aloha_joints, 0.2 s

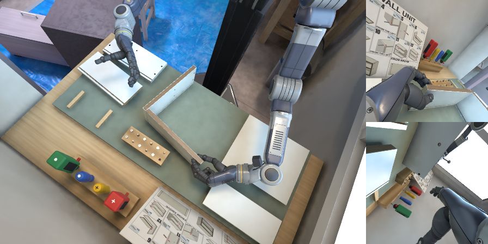R joints 104 39 -112 98 -46 28 -9, 516 -216 200, 100 -1 -5, 1 100 -1, 96, tips 15 -28 114, 21 121 115, 3 121 115, -13 123 112, -29 118 91. L joints 30 37 -16 43 86 -77 -20, 587 189 125, -14 -93 -34, -99 15 0, 10, tips 15 -31 124, 24 -56 125, 6 -56 125, -9 -40 59, -21 -40 53. Torso joints 681. Base. Camera 749 179 840, -33 -14 -93, -56 83 7
[0.528, 0.650, -0.281, 0.749, 1.493, -1.338, -0.357, 0.11, 0.015, -0.031, 0.124, 0.024, -0.056, 0.125, 0.006, -0.056, 0.125, -0.009, -0.040, 0.059, -0.021, -0.040, 0.053, 1.813, 0.687, -1.960, 1.719, -0.796, 0.491, -0.154, 1.00, 0.015, -0.028, 0.114, 0.021, 0.121, 0.115, 0.003, 0.121, 0.115, -0.013, 0.123, 0.112, -0.029, 0.118, 0.091, 0.681, 0.000, 0.000, 0.000]

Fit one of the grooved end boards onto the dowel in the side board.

[0.528, 0.649, -0.281, 0.750, 1.493, -1.339, -0.356, 0.00, 0.018, -0.058, 0.114, 0.021, -0.044, 0.120, 0.005, -0.043, 0.118, -0.010, -0.041, 0.057, -0.021, -0.041, 0.052, 1.813, 0.687, -1.960, 1.719, -0.796, 0.491, -0.153, 1.00, 0.015, -0.028, 0.113, 0.021, 0.121, 0.115, 0.003, 0.122, 0.115, -0.013, 0.123, 0.112, -0.028, 0.119, 0.091, 0.681, 0.000, 0.000, 0.000]
